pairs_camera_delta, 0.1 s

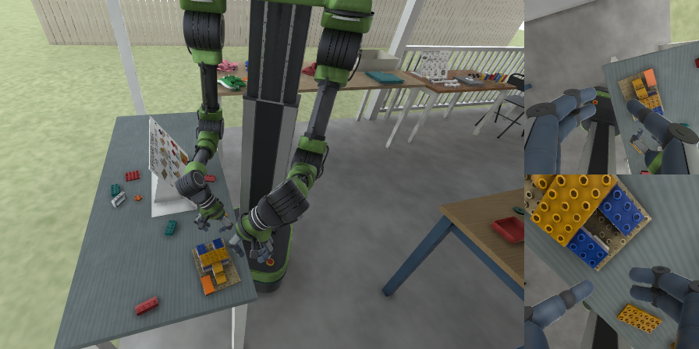R -185 216 970, -7 77 64, -97 -21 15, 39, tips 0 -29 129, 12 27 130, -12 28 131. L -31 223 704, -8 76 64, -100 -9 -2, 37, tips 0 27 145, 12 -27 147, -12 -27 146. Base. Camera 879, 8 -76 -65

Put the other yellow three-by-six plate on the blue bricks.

R: position x=-9 y=-49 z=+77 rotation rx=+1.1 ry=-4.8 rz=-3.6 grip=-1 thumb thumb_x=+0 thumb_y=+0 thumb_z=+0 index index_x=+0 index_y=-1 index_z=+0 middle middle_x=+0 middle_y=+0 middle_z=+0 | L: position x=+0 y=+0 z=+0 rotation rx=+0.0 ry=+0.0 rz=+0.0 grip=+1 thumb thumb_x=+0 thumb_y=+0 thumb_z=+0 index index_x=+0 index_y=+0 index_z=+0 middle middle_x=+0 middle_y=+0 middle_z=+0 | base forward=+0 left=+0 turn_left=+0.0
